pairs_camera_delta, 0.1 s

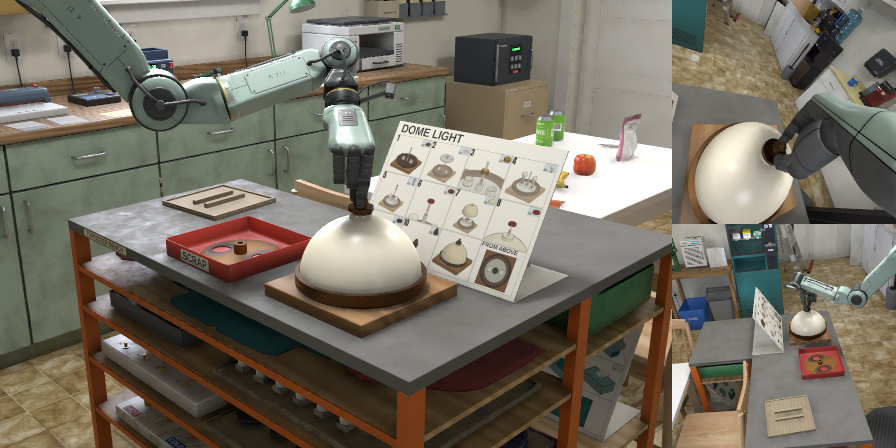R 41 -51 1449, 1 95 31, 11 30 -95, 8, tips 16 37 148, 21 73 150, 8 54 75, -14 51 68. Base. Camera 606, -1 -95 -31

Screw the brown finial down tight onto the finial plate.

position x=+0 y=+0 z=+0 grip=-8 thumb thumb_x=+10 thumb_y=+16 thumb_z=-4 index index_x=+2 index_y=-14 index_z=-4 middle middle_x=+0 middle_y=+0 middle_z=+0 ring ring_x=+0 ring_y=+0 ring_z=+0 | base forward=+0 left=+0 turn_left=+0.0
